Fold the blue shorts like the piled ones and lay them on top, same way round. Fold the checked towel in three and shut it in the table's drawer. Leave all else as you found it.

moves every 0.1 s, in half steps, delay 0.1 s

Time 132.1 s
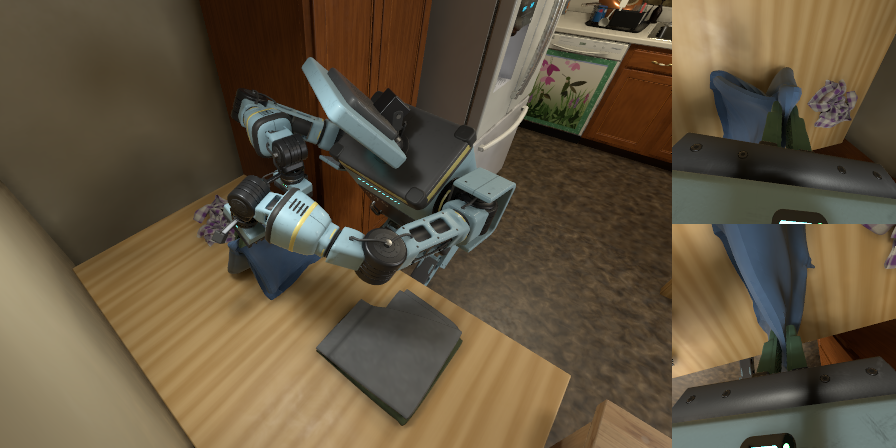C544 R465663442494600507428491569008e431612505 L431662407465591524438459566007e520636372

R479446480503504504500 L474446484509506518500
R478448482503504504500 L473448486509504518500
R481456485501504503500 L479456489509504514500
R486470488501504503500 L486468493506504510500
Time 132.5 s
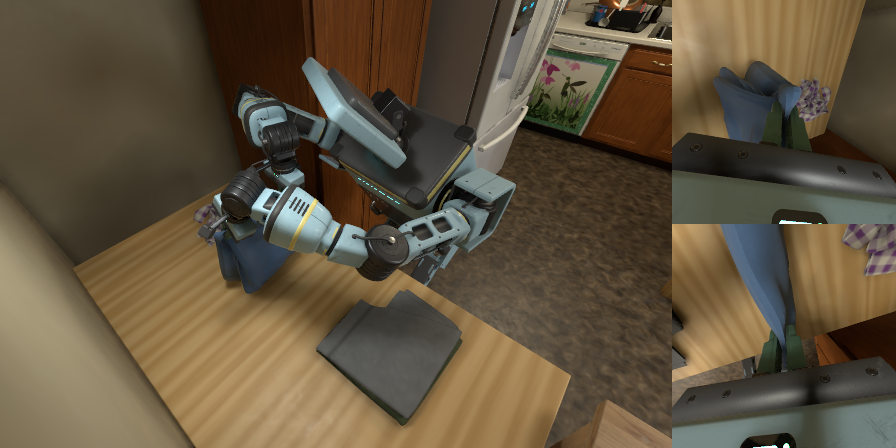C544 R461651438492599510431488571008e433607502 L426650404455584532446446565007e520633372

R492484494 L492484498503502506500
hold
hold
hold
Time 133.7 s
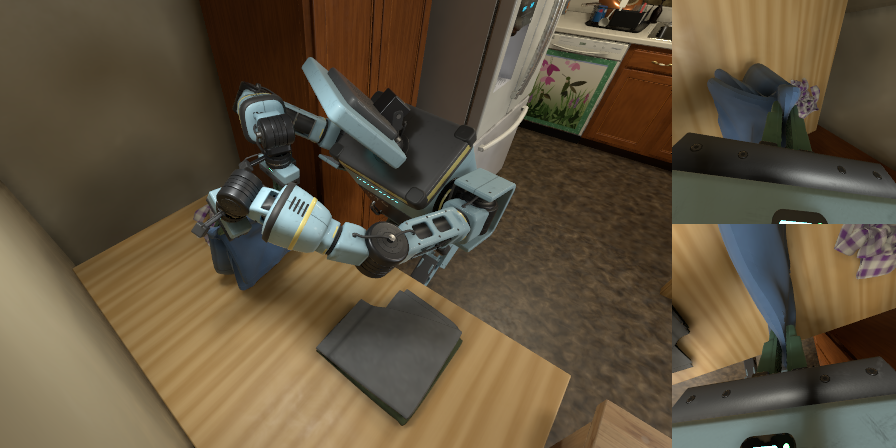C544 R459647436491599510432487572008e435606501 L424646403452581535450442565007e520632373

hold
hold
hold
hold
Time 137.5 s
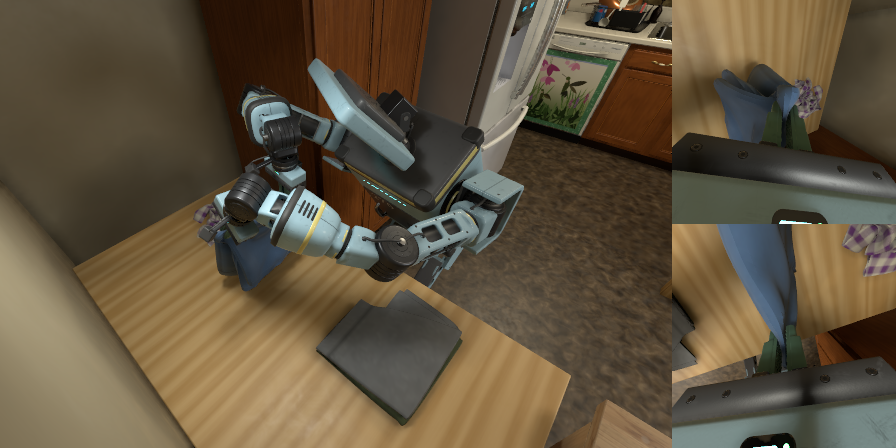C544 R464647432491599510431487571008e439606496 L430646399452581534449442564007e526632370

L501498498 B490529506
B489532507
B489534508
B488536509
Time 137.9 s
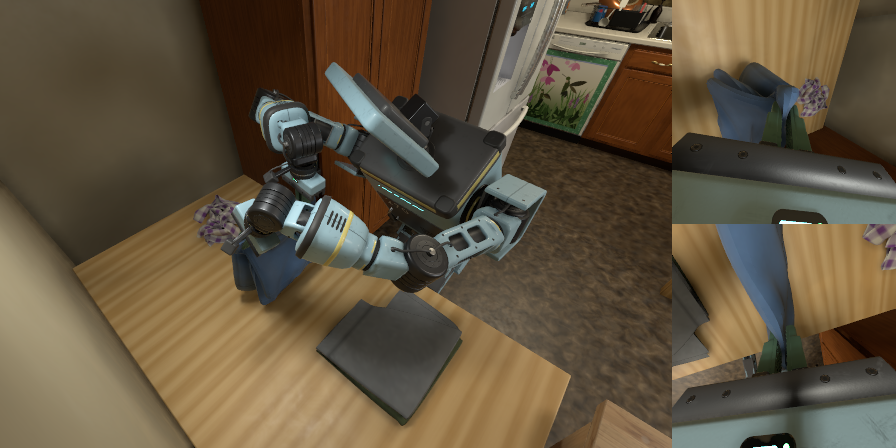C544 R477647424491599510430487570008e451606487 L443646390451581533448442563007e540632362

B488536509
B487536508
B488536508
B488535508
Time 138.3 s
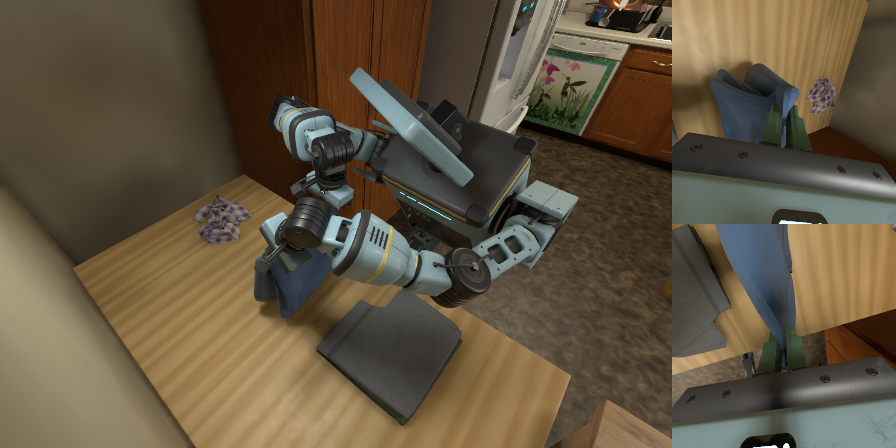C544 R493647413491599510428487568008e465606476 L460646378450581532446442562007e557632353

B489533508
B490530507
B491527506
B492523506
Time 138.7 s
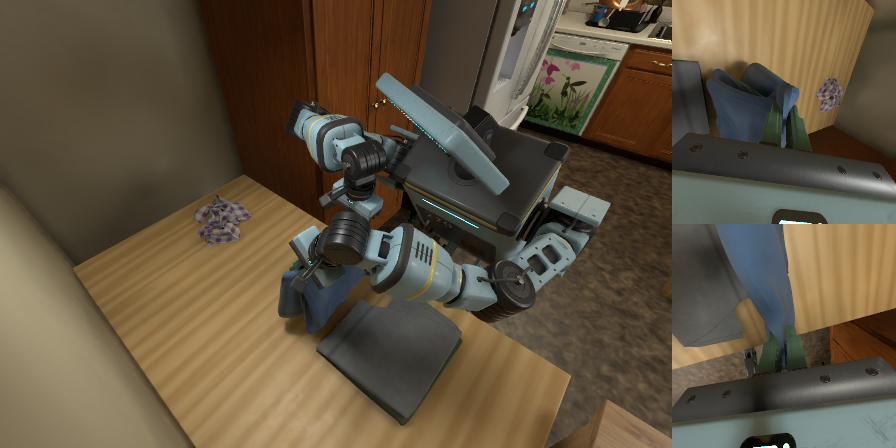C544 R508647403490599509427487567008e479606466 L476646368449580531445442560007e574632345

B493520505
B495515504
B497511502
B498506501
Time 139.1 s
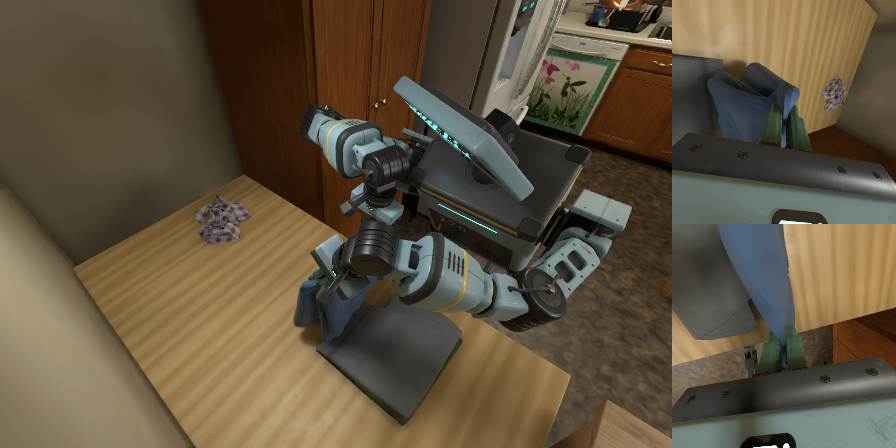C544 R518647398490599509426487565008e487606460 L486646361449580530444442560007e584632341

hold
hold
hold
hold
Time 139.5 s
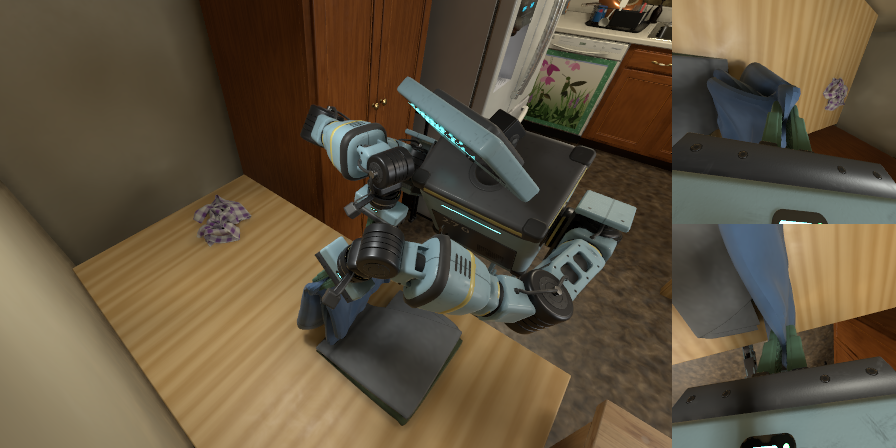C544 R519647397490599509425487565008e488606459 L487646361449581530444442560007e586632340

hold
hold
hold
hold
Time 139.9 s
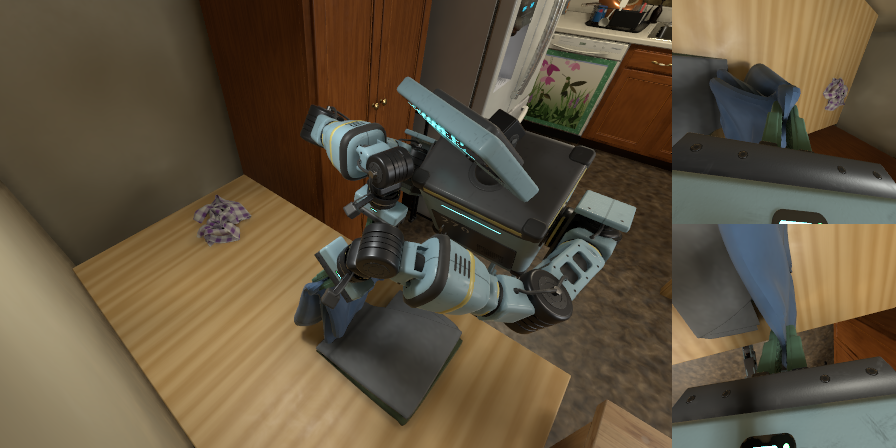C544 R519647397490599509425487565008e488606459 L487646361449581530444442560007e586632340

hold
hold
hold
hold
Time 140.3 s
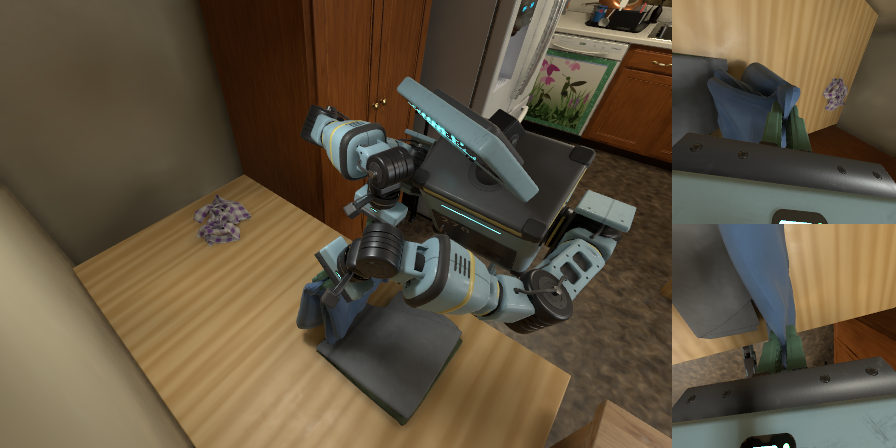C544 R519647397490599509425487565008e488606459 L487646361449581530444442560007e586632340

hold
hold
hold
hold
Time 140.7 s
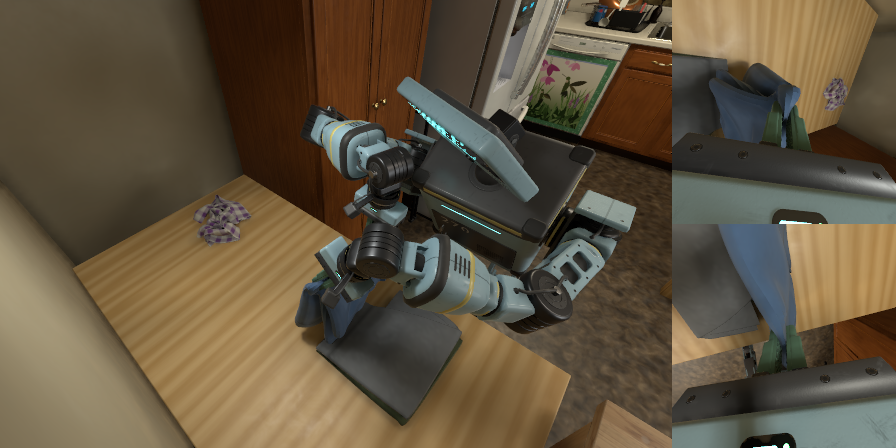C544 R519647397490599509425487565008e488606459 L487646361449581530444442560007e586632340

hold
hold
hold
hold
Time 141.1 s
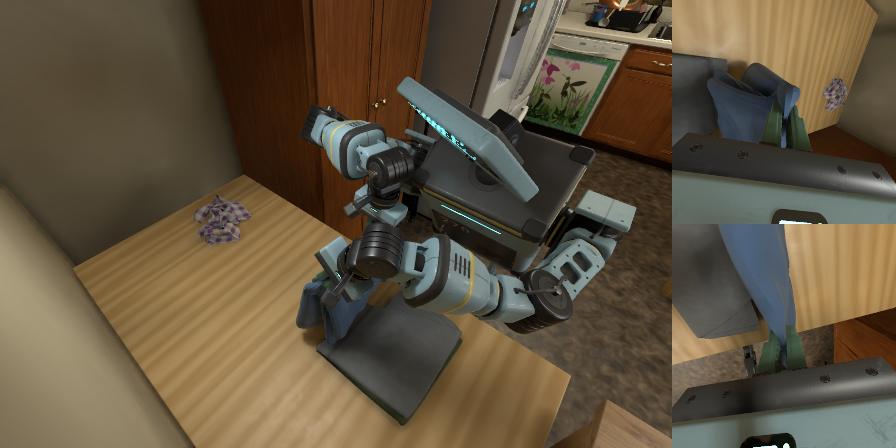C544 R519647397490599509425487565008e488606459 L487646361449581530444442560007e586632340

hold
hold
hold
Re493516492
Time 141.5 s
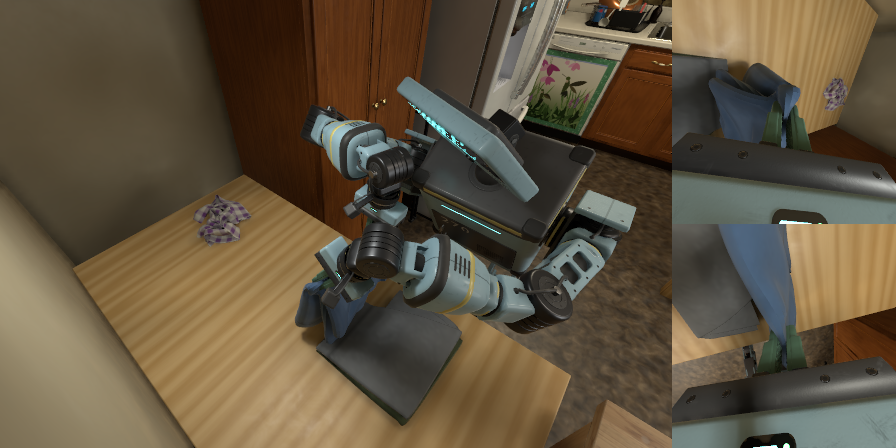C544 R519647397490599509425487565008e488606459 L487646361449581530444442560007e586632340

Re486530488
R501502498e490526485 L501500498
R508506493502500501500e500506487 L508508493
R521514486e510494481 L519516485502500501500
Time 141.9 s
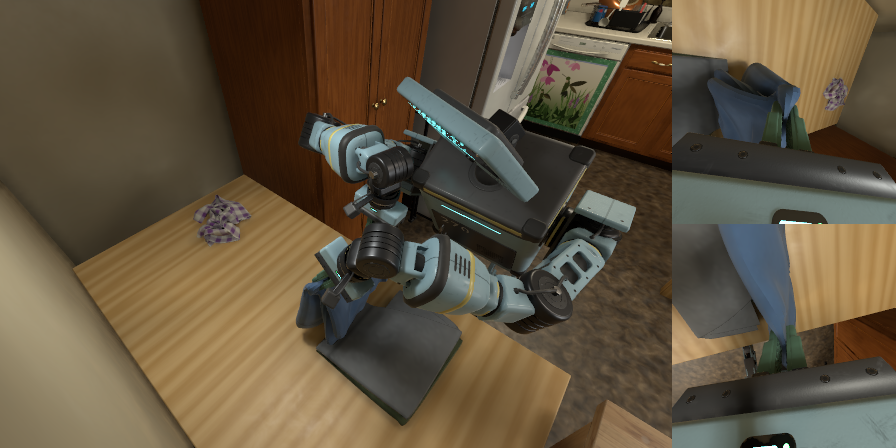C544 R519647397490599509425487565008e486610457 L487646361449581530444442560007e586632340

R531522476503500504500 L529526475503500499500
R536530470503500504500 L536532470504502497500
R537536468503500504500 L538536466
R537538468503500504500 L537536465503500499500
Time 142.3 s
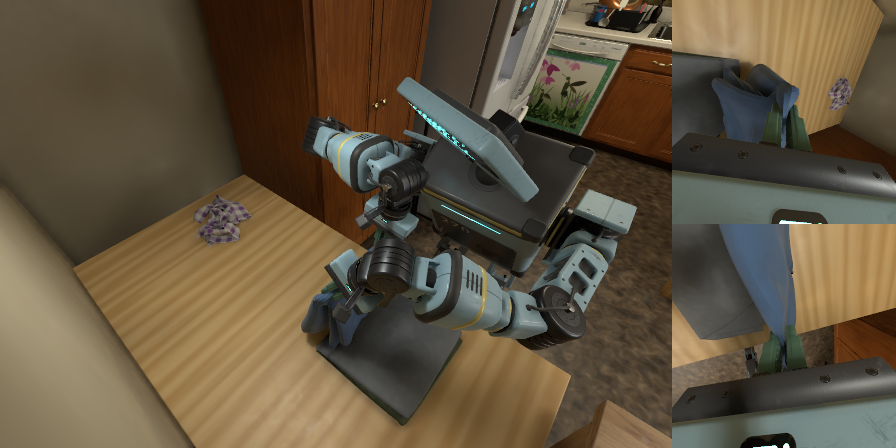C544 R525652392488599511426484565008e489610450 L493652356450581531444442559007e591637333

R537538468503500504500 L536538467
R536540470503500504500 L536538470501500498500
R535540469503500504500 L535540469
R535540469 L535542469501500498500
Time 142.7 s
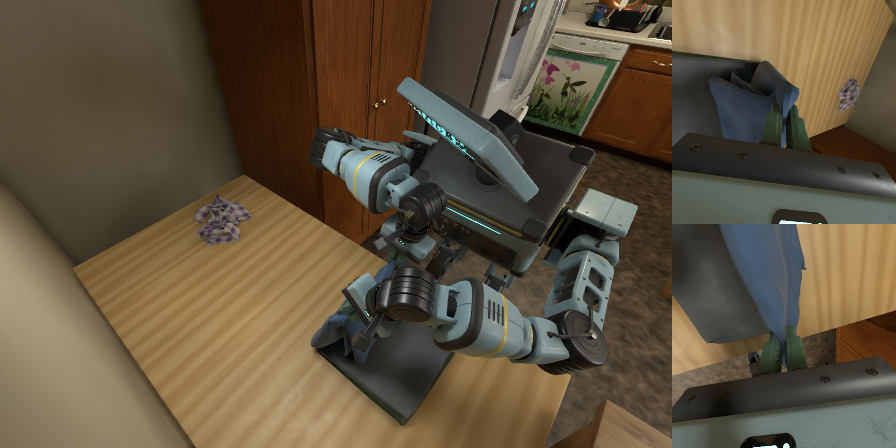C544 R533660385485598513426480565008e494612439 L501660349450581532443442558007e599644325

R536542470501500503500e525512457 L535542469499500497500
R536544471503500504500e531510455 L534542470499500497500
R534544470e530514457 L534542470
R534544470502500501500 L532544469499500497500
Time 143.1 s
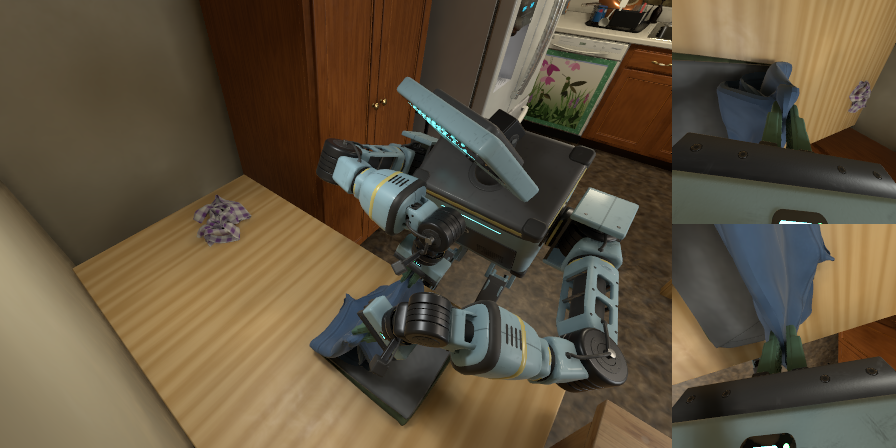C544 R541670378483597515427477564008e500615429 L509669342452582532442443559007e608650320

R534542470501500503500 L532544469500500496500
R533544472501500503500 L534544470
R533544472 L534544470501500498500
R534544470 L532544469500500496500
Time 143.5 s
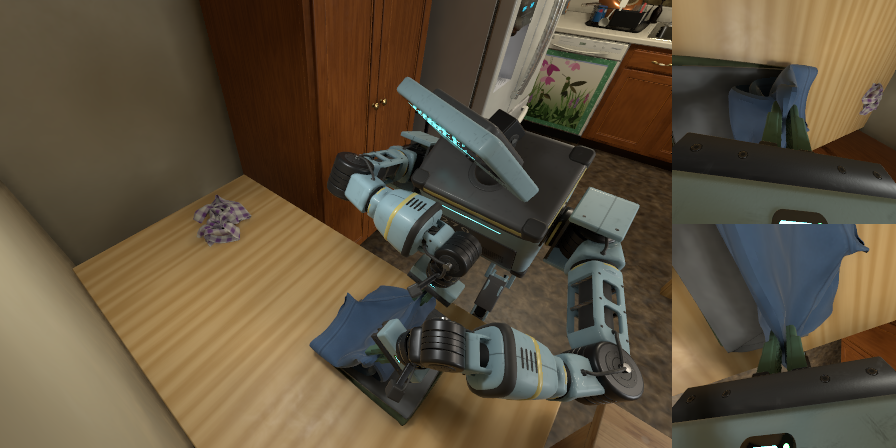C544 R548679372482597516427475564008e507619420 L516679336454583532441444559007e615656316

R534544470 L532544469
R531546471 L531546471502498496500
R533544472502500501500e536522470 L531546471
R533544472 L531544471499500497500
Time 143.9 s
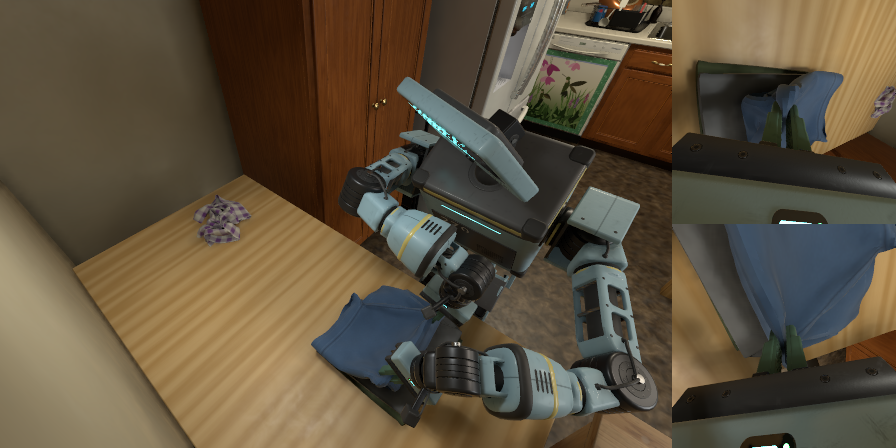C544 R555689365482597517427475564008e513626412 L524689329456584532439446558007e623661314

R528536476e526534476 L526536476499500497500
R518528483e515542481 L518526483
R509514491e505528491 L509516491
hold
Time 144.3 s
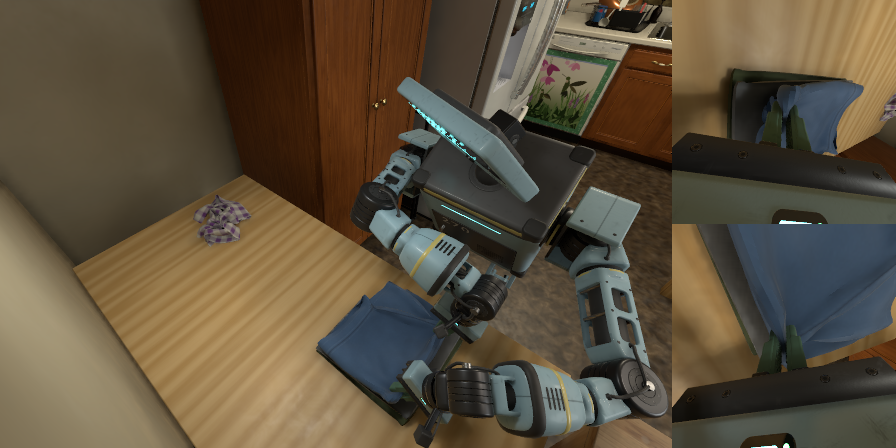C544 R561697360481597518428474564008e520633407 L529697324457584532439447558007e628664313

hold
R500500500 L500500500
hold
hold
Re496512500
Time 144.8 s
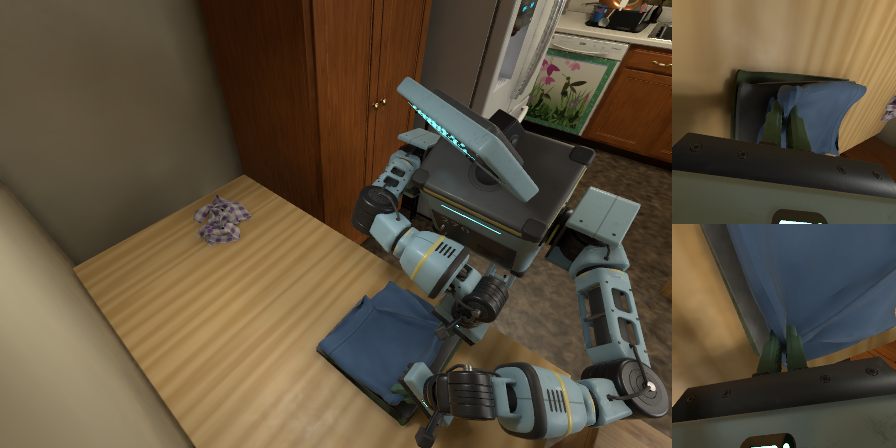C544 R562698360481597517427474564008e520634406 L530698324457584532438447558007e629665313

Re494528499
Re495532497
R504502497e499524497 L505500496
R509502491497498501500e507514495 L509500491502500501500
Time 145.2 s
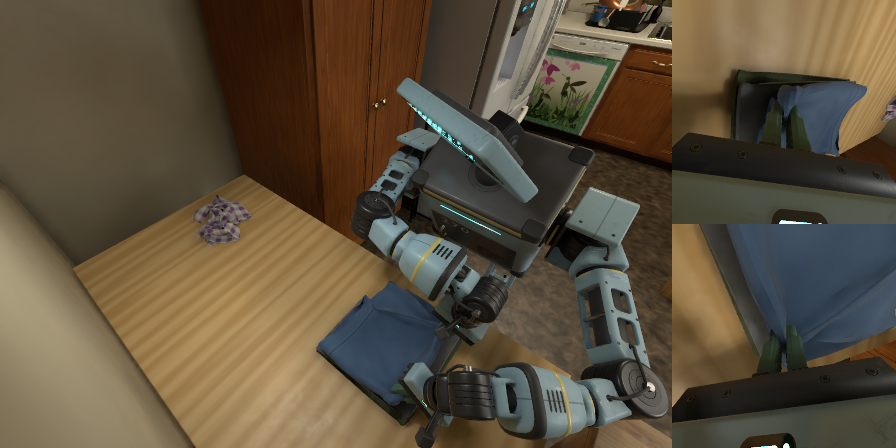C544 R561698360481597517427474564008e519638406 L530698324457584532438447558007e629665313

R513502489e509506496 L513502489
R513502489498500499500e509504496 L514500487502500501500
R509500491e505502498 L509500491502500501500
R505500496e503500499 L503500495
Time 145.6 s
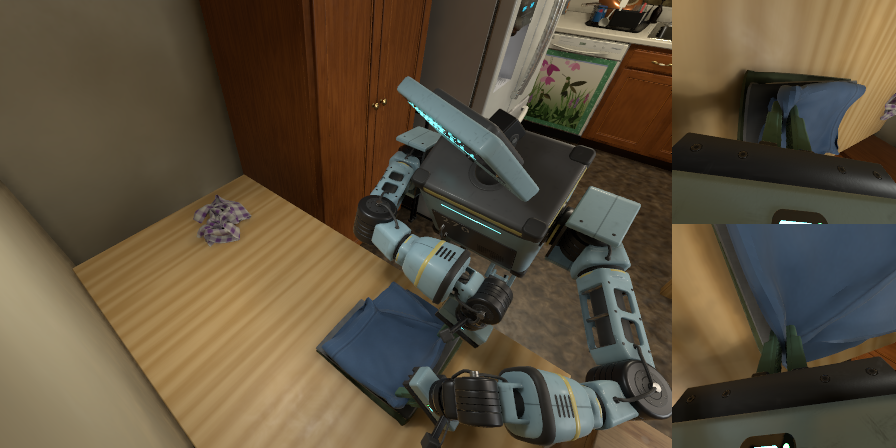C544 R564698358481597516427475564008e521640405 L532698322456584533439445557007e631665313

Re499496502
hold
hold
hold
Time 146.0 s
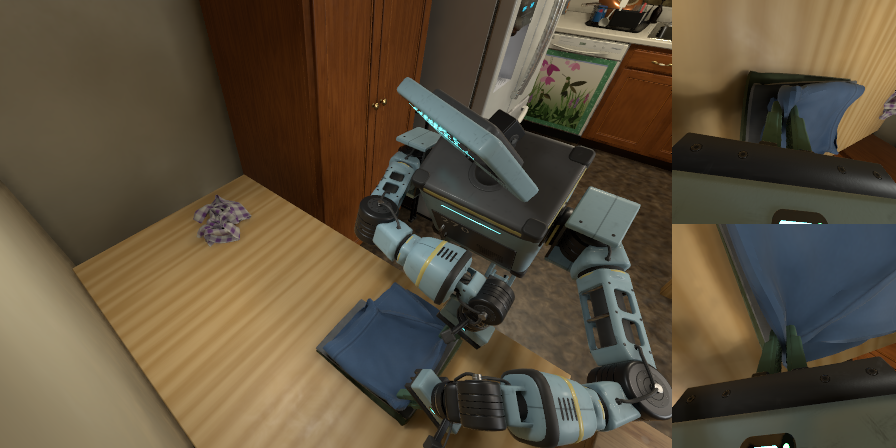C544 R564698358481597516427475564008e521640405 L533698321456583533439445557007e632665313

R501502498500500500538 L500502500499500502539
hold
L501500498500500500500
hold
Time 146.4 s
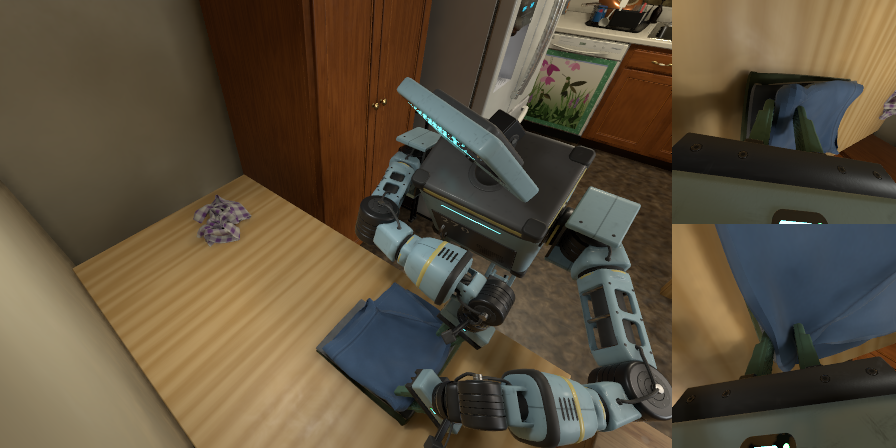C544 R564698357481597516427475564034e522640404 L533698321455583533439445557033e632666313

hold
hold
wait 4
R511498492495500493520 L511498492500500500520
R521494482489500487500 L521494482
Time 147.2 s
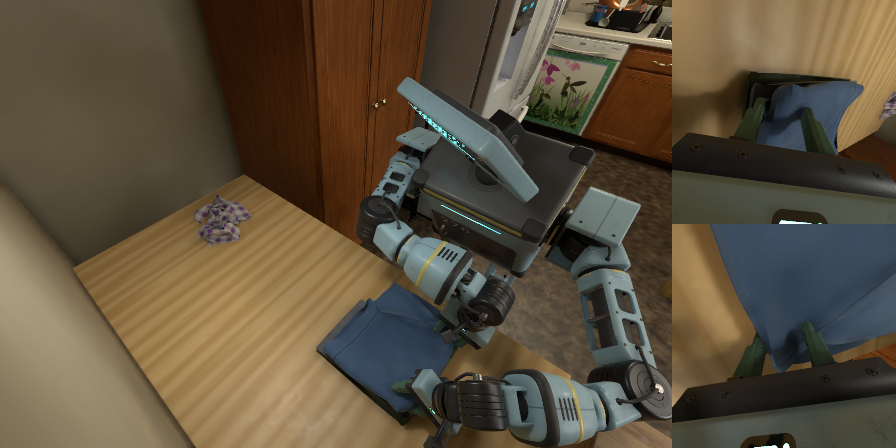C544 R564698358481597516427475564046e522640404 L533698321456583533439445557046e632666313

R526484477486500484500 L526484476499500497500
R528472476485500481500 L529470475499500493500
R522456480486500484500 L526452477496500486500
R515442485489500487500 L521438482491500482500
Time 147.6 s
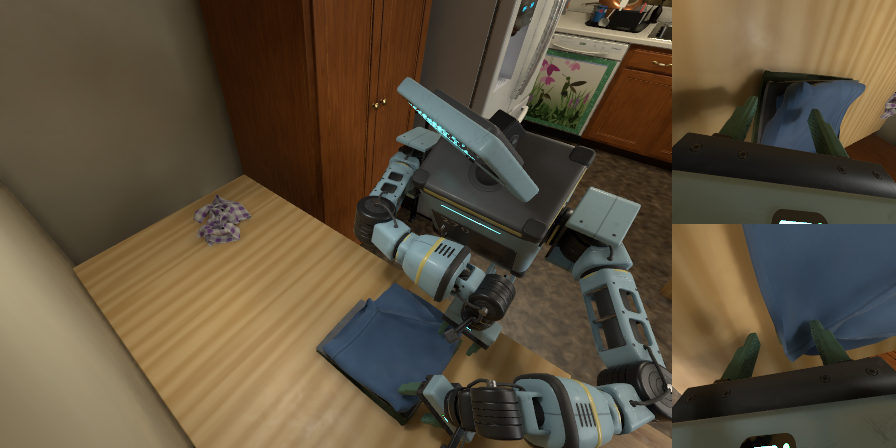C544 R570695353493600506425490565066e520640405 L538694317458584533438447557066e635663312

R507438495491500491500 L512436490490500481500
R501442503496500495500 L507442499491500484500
R493444510 L504446505490500485500
R484446517e484466517 L503448511488500485500e477450506
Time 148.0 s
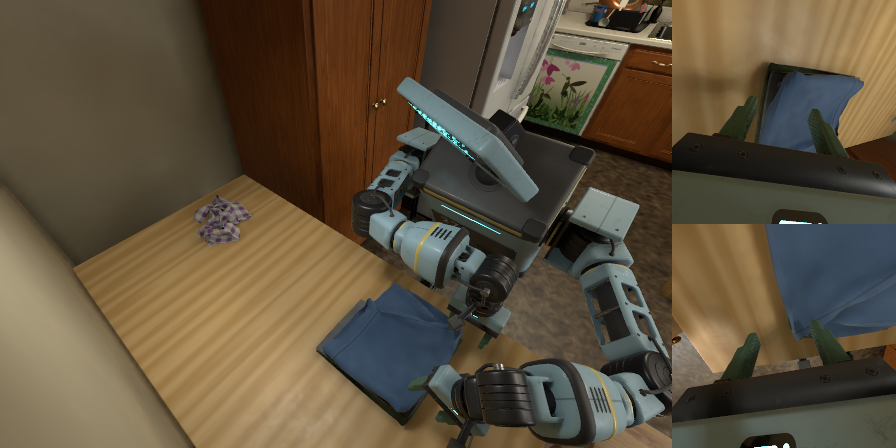C544 R572682352500600500425500566066e518636407 L541681314469591527432459560066e631653311

R475448525 L500450518487500486500
R472448532 L499450524489500487500
R465450540 L495454531489500487500
R461454545501502498500 L492458537489500487500
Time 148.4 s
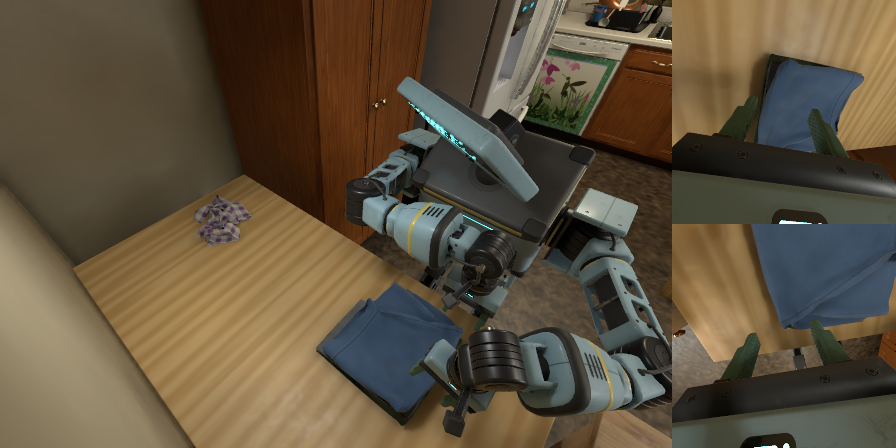C544 R567670357500600500425500566066e514629411 L541669318479596519428472563066e625643313

R462462541 L491466534490500488500
R470474532500500500500e472474532 L493476526495500493500
R484488517e486474522 L497488514497500496500
Re495490509
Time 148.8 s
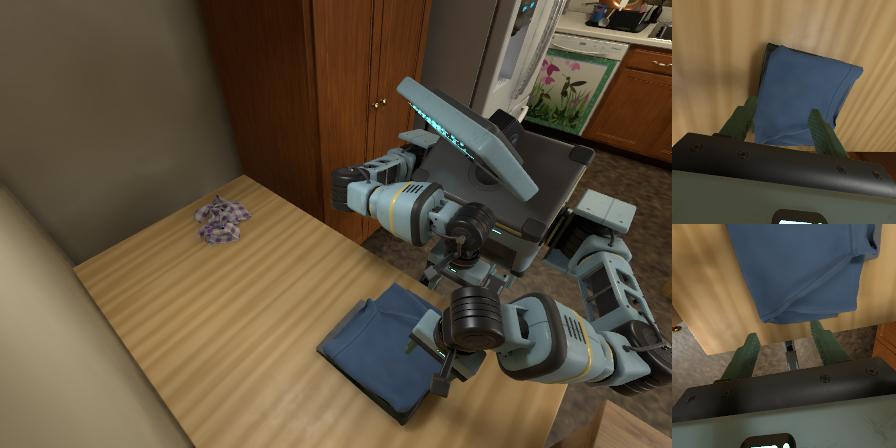C544 R559662366501600499425501566066e505625419 L540662325486598512426482565066e618637316

hold
hold
hold
B502497499
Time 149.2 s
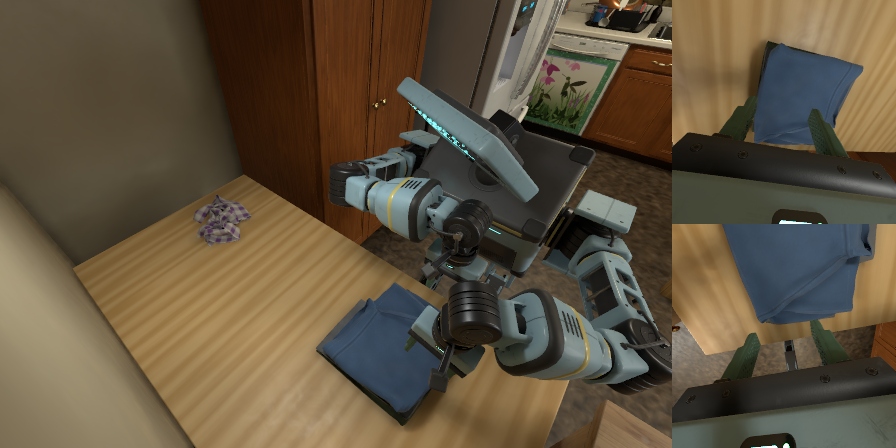C544 R558661366501600500425501566066e505623419 L540661325487598512426483565066e618636316

B505493497
B508489494
B511484491
B514480489
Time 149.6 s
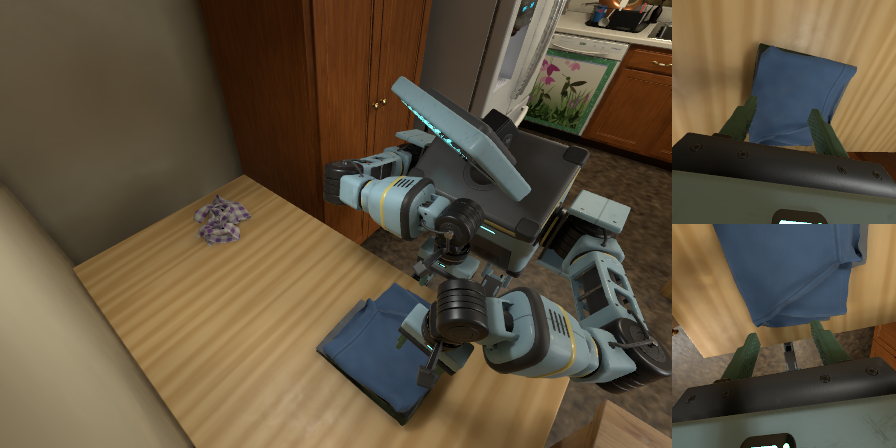C544 R553661367500600500426500567066e501623421 L534661327487598512427482566066e613636316

B517476488
B519472486
B521469484
B522467482
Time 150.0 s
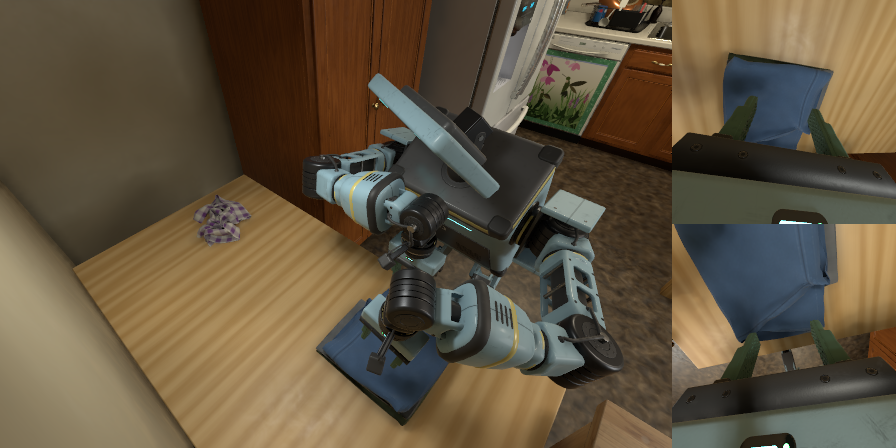C544 R537661372500600500429500570066e488623427 L516661332488598512430482569066e596636319

B524465481
B525464481
B525463481
B525463481
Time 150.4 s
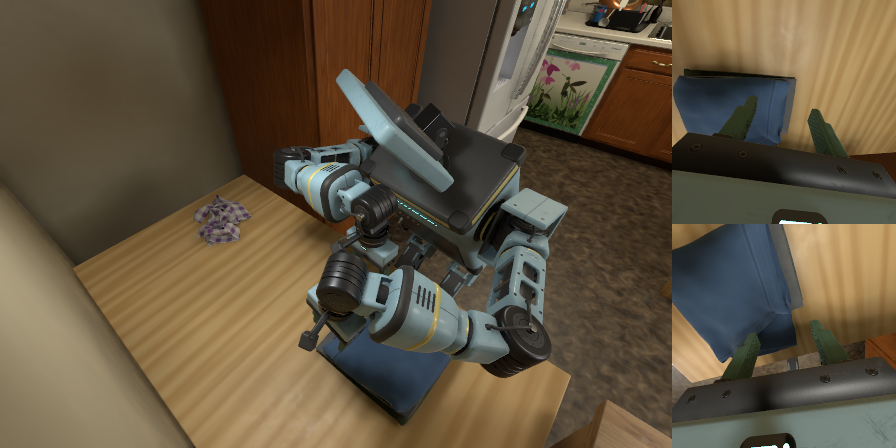C544 R513661380500600500433501574066e469623438 L490661342488598513434483573066e570636323

B525463481
B525464481
B524465482
B522468483
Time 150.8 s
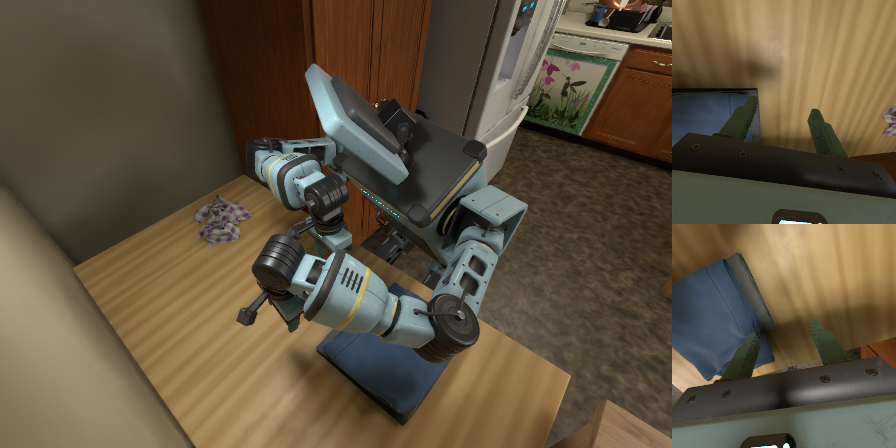C544 R490661390500600500437501578066e449623450 L465661353489598514438483577066e543636330

B520471484
B518474486
B516477488
B513481490
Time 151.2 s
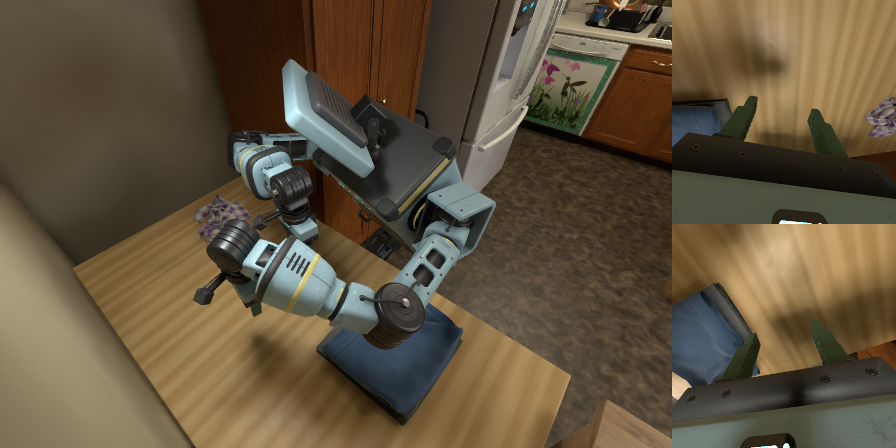C544 R472661398500600499441501581066e433623461 L445661362490598514442483579066e522636336

B510486493
B507491495
B503495497
hold
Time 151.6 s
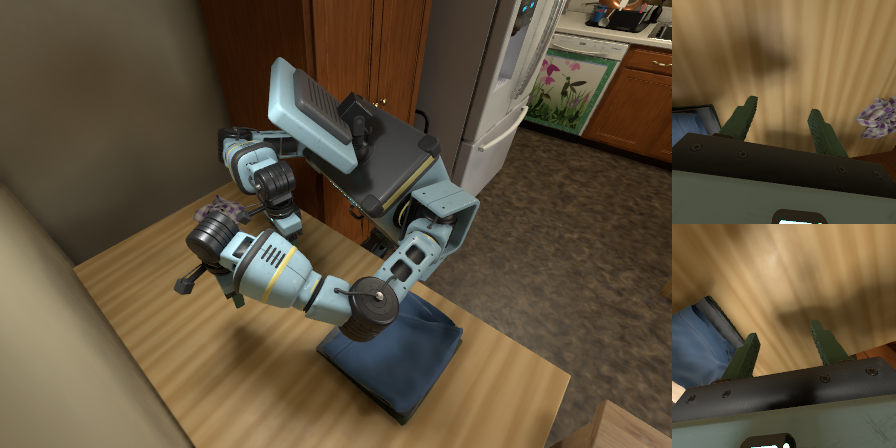C544 R464661402501600499443501582066e425623466 L436661367490598514443483581066e511636340

hold
hold
hold
hold
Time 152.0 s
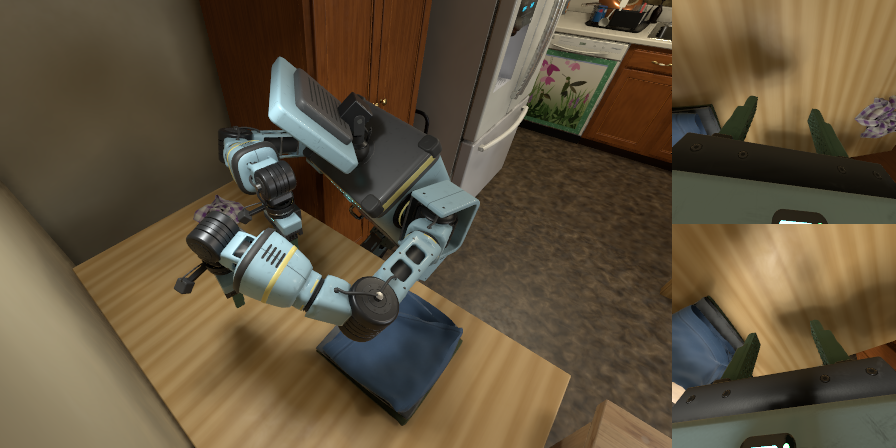C544 R465661402500600500443501582066e425623467 L437661367490598514443483581066e511636340

hold
hold
R482504513500498500495 L494502511500498500495
R461508527 L486506522499498502500
R441510543500496500500 L480508534498496504500
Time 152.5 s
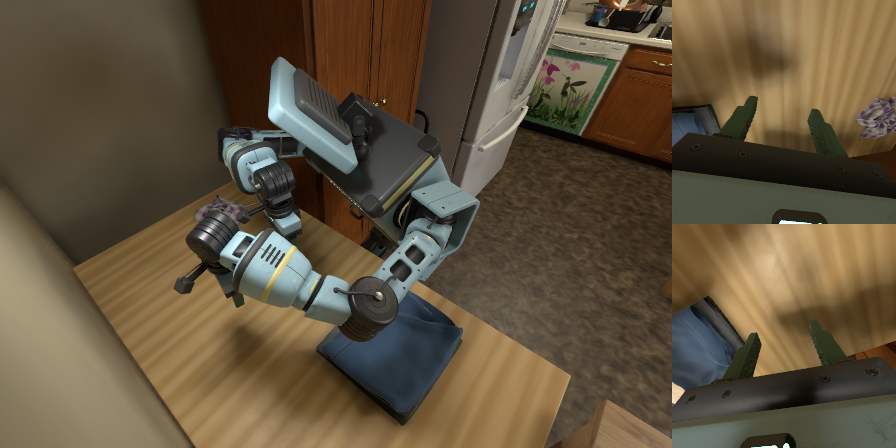C544 R463662403500600500442500582061e424624468 L436661368490598514443482580062e510636340

R427512552500494500500 L476510542498494504500
R424514555500494500500 L475510543498494504500
R424516555500494500500 L474510545498494504500
R424514555502494501500e473502576 L475510543500494504500
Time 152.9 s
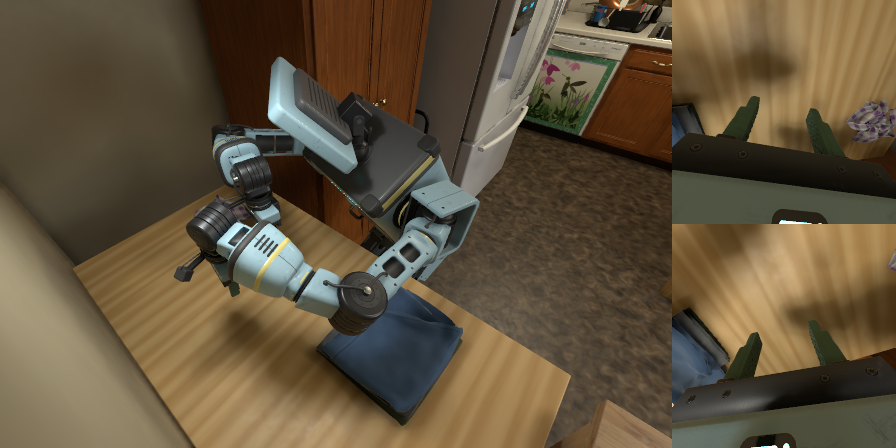C544 R448664414500600499439501579061e415628482 L431663376487598512440482578061e505637344

R423514556502494501500e481488578 L475510543500494504500
R422514554500496500500e482502577 L475510543498494504500
R421514555500496500500e485512571 L472508544498494504500
R421514555502494501500 L472508544500494504500
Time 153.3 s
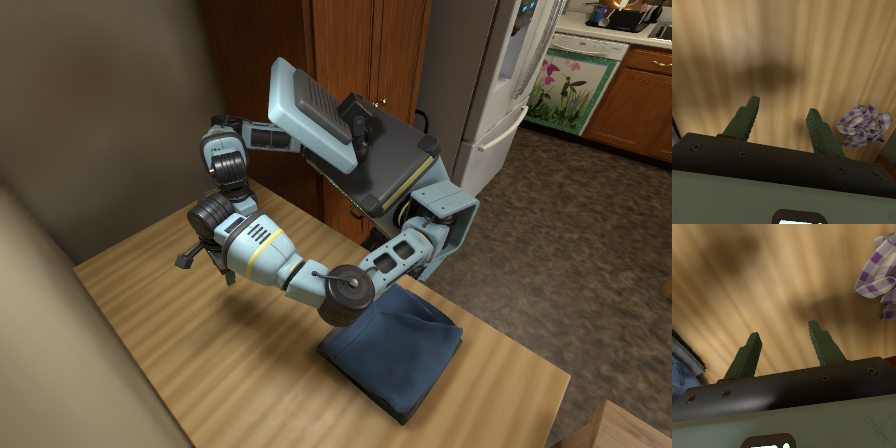C544 R431667426500600499436501577061e410629498 L425666386484598511437481576061e500637349

R424516555502494501500 L475512543498494504500
R424514555500494500500 L475510543498494504500
R423514556500494500500 L474508545500494504500
R423514556502494501500 L474510545500494504500
